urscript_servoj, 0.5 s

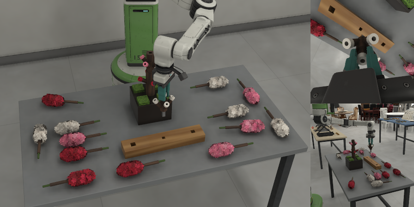R joints -54 77 87 79 -76 -90 93, 861 103 963, 1 0 -100, -88 47 -1, 20. Torso joints 478. Base. Camera 2179 43 2005, -77 2 -63, 1 100 1
servoj([-0.9381, 1.3407, 1.5261, 1.3867, -1.3325, -1.5639, 1.6214])
rq_move(200)
set_torso([0.478])
set_base([0.000, 0.000, 0.0000])

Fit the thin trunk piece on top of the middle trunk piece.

servoj([-1.0433, 1.4373, 1.3777, 1.7056, -1.4370, -1.7474, 1.4400])
rq_move(224)
set_base([0.000, 0.000, -0.0001])
